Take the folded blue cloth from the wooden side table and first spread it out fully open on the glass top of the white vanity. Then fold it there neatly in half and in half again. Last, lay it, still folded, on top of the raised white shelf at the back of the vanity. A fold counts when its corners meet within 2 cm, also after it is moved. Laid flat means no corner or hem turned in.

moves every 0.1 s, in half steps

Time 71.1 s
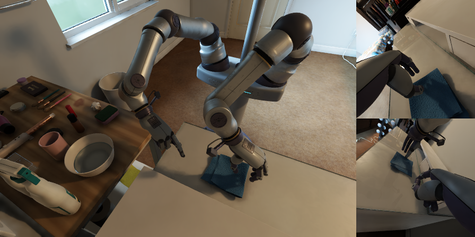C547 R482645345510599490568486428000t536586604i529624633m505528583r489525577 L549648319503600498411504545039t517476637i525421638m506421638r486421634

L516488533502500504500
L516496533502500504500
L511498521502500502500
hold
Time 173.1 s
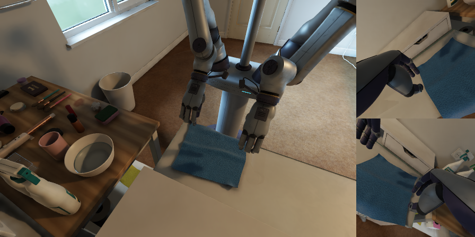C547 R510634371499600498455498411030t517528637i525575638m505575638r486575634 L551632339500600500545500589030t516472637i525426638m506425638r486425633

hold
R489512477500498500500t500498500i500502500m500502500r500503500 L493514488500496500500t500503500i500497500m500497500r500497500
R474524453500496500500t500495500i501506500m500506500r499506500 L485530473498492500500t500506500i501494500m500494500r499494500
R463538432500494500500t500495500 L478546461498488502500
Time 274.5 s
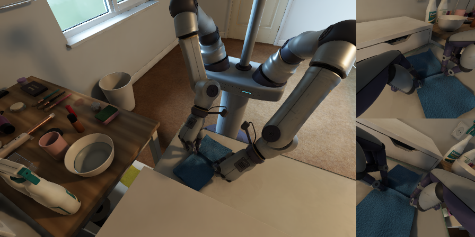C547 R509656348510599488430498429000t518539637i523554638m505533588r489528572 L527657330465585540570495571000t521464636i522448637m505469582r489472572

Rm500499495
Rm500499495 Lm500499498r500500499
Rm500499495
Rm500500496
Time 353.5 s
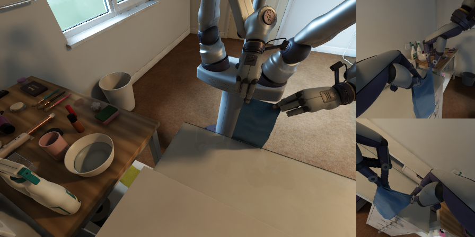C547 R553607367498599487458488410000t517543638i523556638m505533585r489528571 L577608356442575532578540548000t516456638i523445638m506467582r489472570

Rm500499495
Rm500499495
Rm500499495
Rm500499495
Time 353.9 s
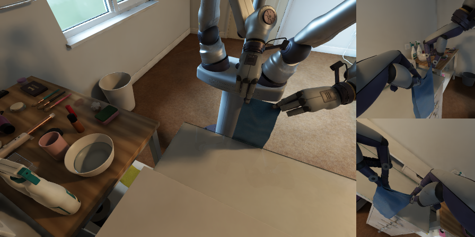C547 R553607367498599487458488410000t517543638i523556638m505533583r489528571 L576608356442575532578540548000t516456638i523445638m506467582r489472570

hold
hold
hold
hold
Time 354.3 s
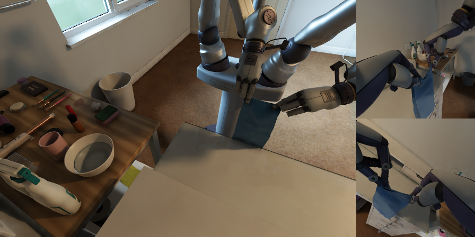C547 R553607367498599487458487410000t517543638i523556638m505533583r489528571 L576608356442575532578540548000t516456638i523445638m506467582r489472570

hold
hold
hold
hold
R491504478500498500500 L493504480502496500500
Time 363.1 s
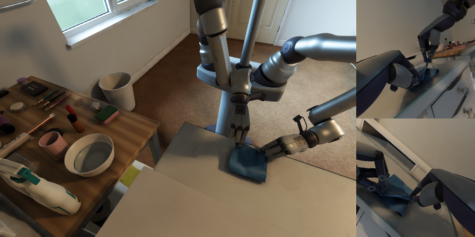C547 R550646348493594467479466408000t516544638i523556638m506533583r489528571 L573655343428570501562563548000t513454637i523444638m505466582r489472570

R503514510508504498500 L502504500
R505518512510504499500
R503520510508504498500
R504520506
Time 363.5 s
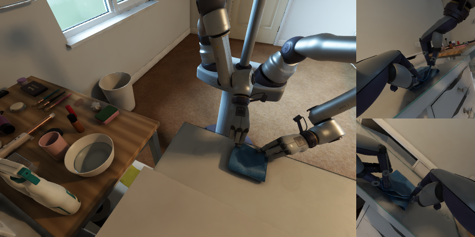C547 R551650351493596473476472407000t516544638i523556638m505533583r489528571 L573655343428570501561563548000t513453637i523444638m506466582r489472570

R502518502
R504516498
R506514496
R506510496
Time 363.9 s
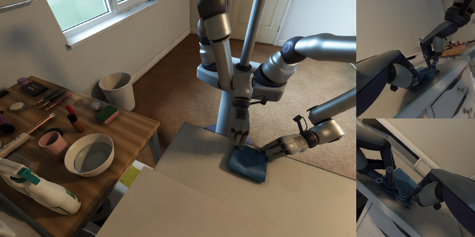C547 R552653350493596473476472407000t516544638i523556638m505533583r489528571 L573655343428570501561563548000t513453637i523444638m506466582r489472570

R506508496
R506508496
R506508496
R504508498
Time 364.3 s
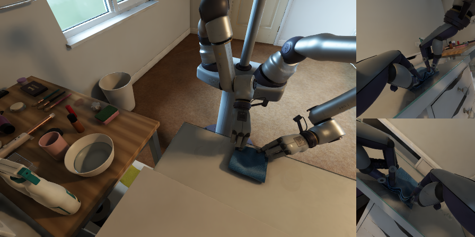C547 R553655350493596473476472407000t516544638i523556638m506533583r489528571 L573655343428570501561563548000t513453637i523444638m505466582r489472570

R502506500
R500506500
R500506500
hold
L500502500
L500496500
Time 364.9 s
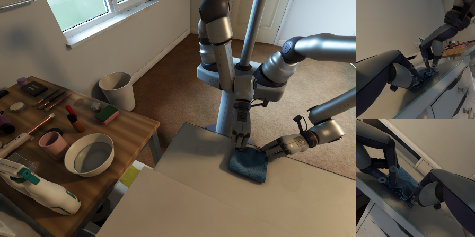C547 R553655350493596473476472407000t516544638i523556638m505533583r489528571 L573655343428570501561563548000t513453637i523444638m505466582r489472570

L500490500
L498482500
L496478498
L496474498
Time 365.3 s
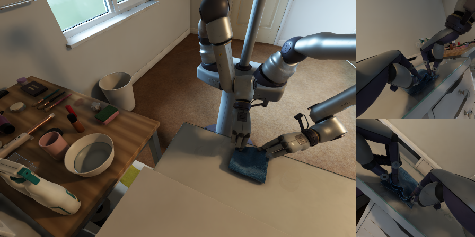C547 R553655350493596473476472407000t516544638i523556638m506533583r489528571 L573651343428570501562562548000t513454637i523445638m505466582r489472570

L494474498
L492476496
L492482494
L494490496
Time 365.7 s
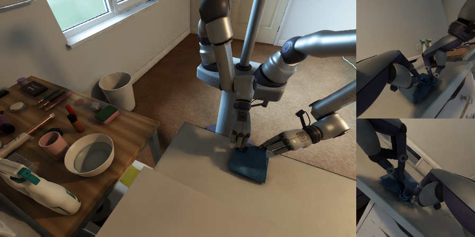C547 R553655350493596473476472407000t516544638i523556638m506533583r489528571 L571646342428570501562562548000t513454637i523445638m505466582r489472570

hold
hold
hold
L508514504
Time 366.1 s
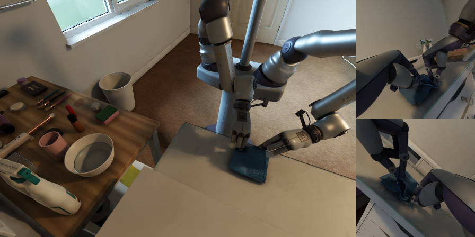C547 R553655350493596473476472407000t516544638i523556638m506533583r489528571 L571646342428570501562562548000t513454637i523445638m505466582r489472570

L516528509
L515532511
L512530509
R500506500 L508528504
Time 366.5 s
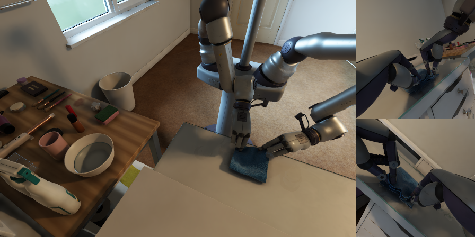C547 R553655350493596473476472407000t516544638i523556638m506533583r489528571 L574653344428570501561563548000t513454637i523445638m506466582r489472570

L504524502
L500514500
hold
L502504496
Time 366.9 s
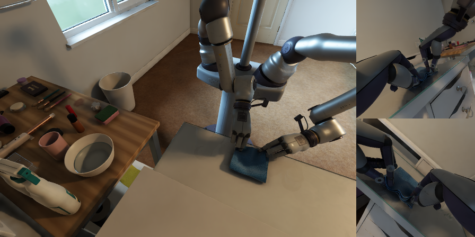C547 R553655350493596473476472407000t516544638i523556638m505533583r489528571 L574655344428569501561563548000t513453637i523444638m506466582r489472570

L504504494
L504504492
L506504492
L506504492
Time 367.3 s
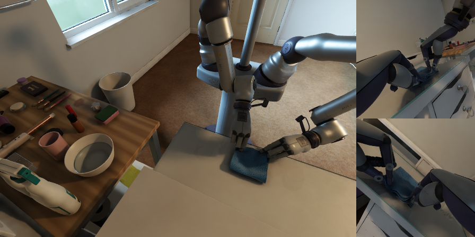C547 R553655350493596473476472407000t516544638i523556638m505533583r489528571 L575655343428569501561563548000t513453637i523444638m505466582r489472570

L506504494
L504500496
L502496496
L496486498
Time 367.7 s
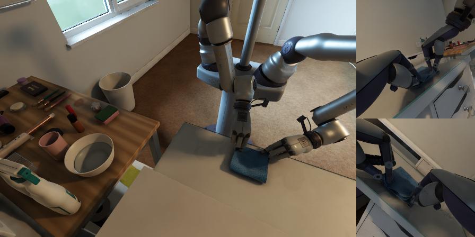C547 R553655349493596473476472407000t516544638i523556638m505533583r489528571 L576654342428570501562562548000t513453637i523445638m506466582r489472570

L490480499
L486480501
L488484501
L492490500
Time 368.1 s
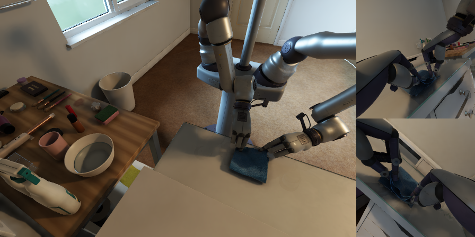C547 R553655349493596473476472407000t516544638i523556638m506533583r489528571 L574650342428570501562562548000t513453637i523445638m505466582r489472570

L498496500
hold
hold
L501498488
L503496478
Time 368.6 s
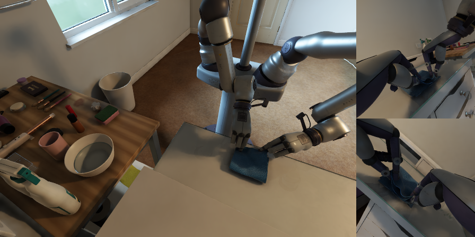C547 R553655349493596473476472407000t516544638i523556638m506533583r489528571 L574650341428570501562562548000t513453637i523445638m506466582r489472570

L503498476
L503502478
L501510482
L503516488
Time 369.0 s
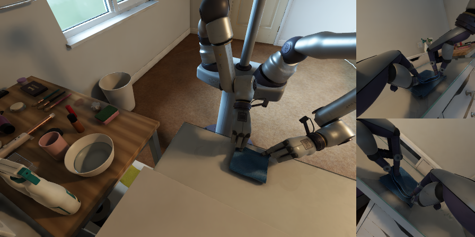C547 R553655349493596473476472407000t516544638i523556638m505533583r489528571 L574651336428570501562562548000t513453637i523445638m505466582r489472570

L504518496
L506516504
L506508504
hold
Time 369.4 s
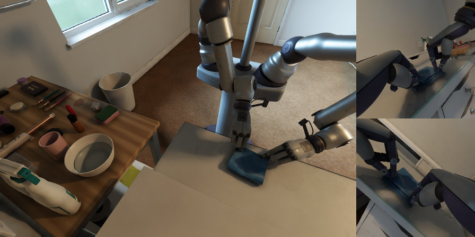C547 R553655349493596473476472407000t516544638i523556638m505533583r489528571 L575654337428570501561563548000t513453637i523445638m505466582r489472570

hold
hold
L500498498t507473488i498527486m500502499r500500501
L498498496t505491496i499509495m500500503r500499508
L496498494t504513500i501489499m500499509r500498515
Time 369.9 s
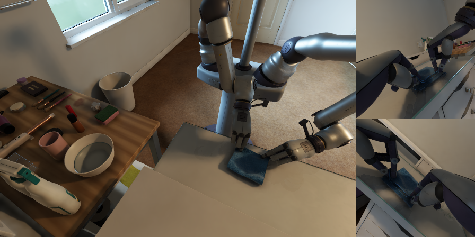C547 R553655349493596473476472407000t516544638i523556638m505533583r489528571 L575653336428570501562562548000t513454636i523444638m505467582r489472576

L496496494t504517500i502482500m500497515r500497515
L496496496t503520500i502481500
L496496496t500511500i501489500m500498508
L496496496t500504500i500498500m500499504
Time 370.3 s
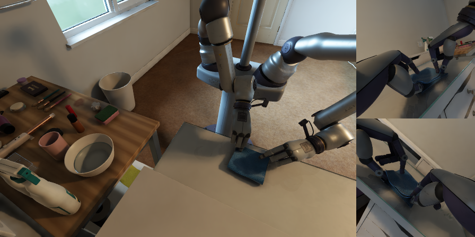C547 R553655349493596473476472407000t516544638i523556638m505533583r489528571 L574652335428570501562562548011t517472636i525424638m506464597r489469588

L496496498
L496496498t499501501
L496496498t499500500
L496496496t500499500
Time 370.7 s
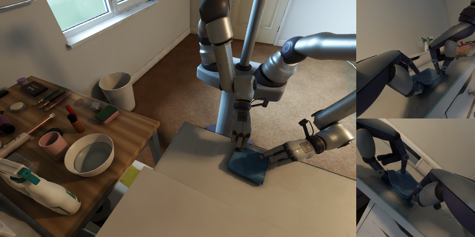C547 R553655349493596473476472407000t516544638i523556638m505533583r489528571 L573651335428570501562562548012t516473637i525426638m506463599r489469588

L498496496
L512498495
L528498491
L540498496
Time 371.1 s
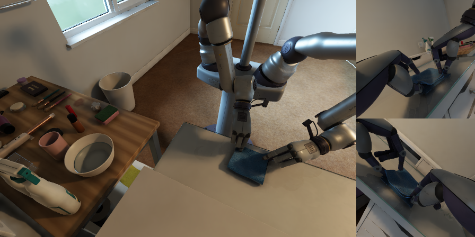C547 R553655349493596473476472407000t516544638i523556638m505533583r489528571 L577651333428570501562562548011t517472637i525426638m506463599r489469588

L544496504
L543494512
L537494516
L521498511
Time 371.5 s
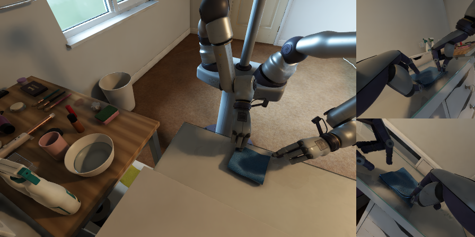C547 R553655349493596473476472407000t516544638i523556638m506533583r489528571 L585650336428570501561563548011t517472637i525426638m505463599r489469588

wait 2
L500500500
Rt504534484i497468482
R500500502t503523490i498479490m500500501r500500504
R500494502t501500498i500500498m500501508r500501510
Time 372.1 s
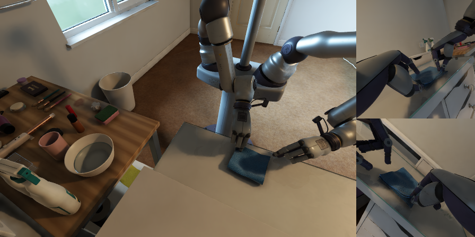C547 R553655350493596473476472407000t516544638i523556638m505533583r489528571 L586650336428570501561563548011t517472637i525426638m506463599r489469588

R500490500t501489499i501516500m500503513r500503513
R500488500t502485499i502521501m500503509r500502510
R500488500t500484500i502517500m500503507r500502508
R500492500t499492500i500505499m500502506
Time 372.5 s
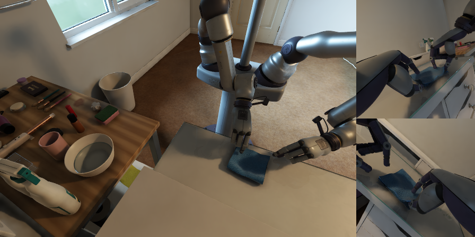C547 R553653350493596473476472407009t517530637i525575639m506535593r489530585 L586650336428570501561563548011t517472637i525426638m505463599r489469588

R500494500i500499499
R500496500t500501500i500498500r500500501
R500496500t500501500
R500494500
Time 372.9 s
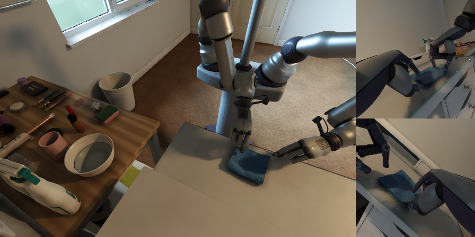C547 R553651350493596473476472407011t517528637i525574638m505536598r489531588 L586650336428570501561563548011t517472637i525426638m506463599r489469588

R500490500
R500488500
R502476498
R502464496
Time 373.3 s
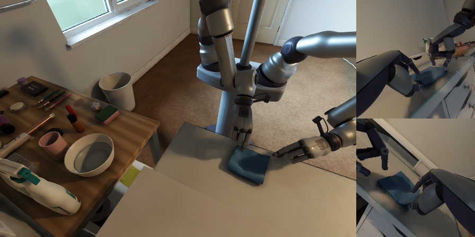C547 R553648349493596473476472407011t517528637i525574638m506536598r489531588 L586650336428570501561563548011t517472637i525426638m506463599r489469588

R509468484494500502500
R517478471486500503500
R524486461482500505500
R524492457480500505500
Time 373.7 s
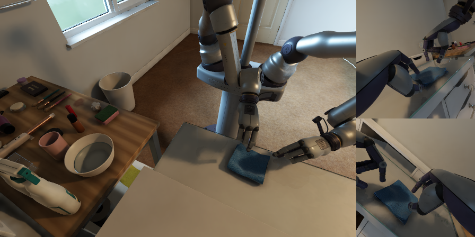C547 R556643344491593465476464410011t517528637i525574638m505536598r489531588 L586650336428570501561563548011t517472637i525426638m505463599r489469588

R524494457480500505500
R518496467484500503500
R511498481490500501500
hold
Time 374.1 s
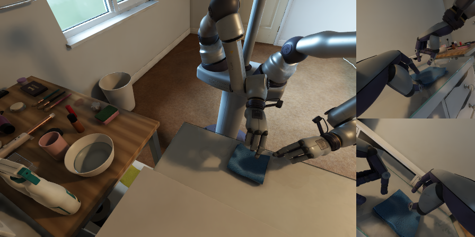C547 R560641336488588455477453415011t517528637i525574638m506536598r489531588 L586650336428570501561563548011t517472637i525426638m505463599r489469588

hold
hold
R487506519502502500500 L480494495506500496500
R476512539504504500500 L460490492514500493500
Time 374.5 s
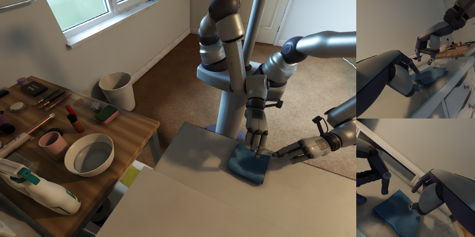C547 R560642338488588455477453415011t517528637i525574638m505536598r489531588 L584649336429570503562561549011t517472637i525426638m506463599r489469588

R472518545506506498500 L450488491520500491500
R478524539 L452492490520498491500
R487530525502502500500 L466506494512500495500
R493536514 L484522497
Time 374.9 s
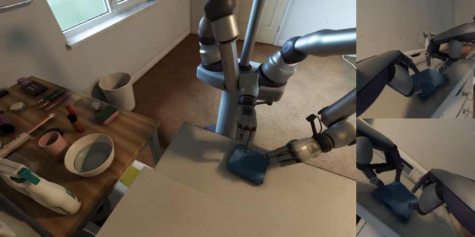C547 R555647346487590458474456414011t517528637i525574638m506536598r489531588 L575649334433573512565550556011t517472637i525426638m506463599r489469588

R498536506 L496530500
R500532504 L498528502500498500500
R500518502 L500516500
L500508500500500498500
